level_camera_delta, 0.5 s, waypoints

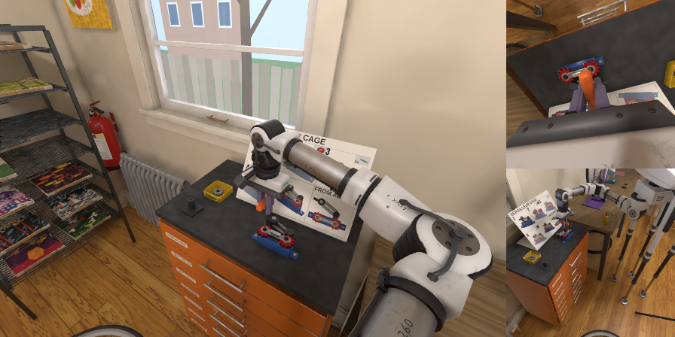R 34 451 490, 0 100 1, -81 0 58, 15. Base. Head -8 33. Camera 595, 0 55 84, 100 0 0

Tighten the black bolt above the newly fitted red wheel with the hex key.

R499501502500636501485 B500500500
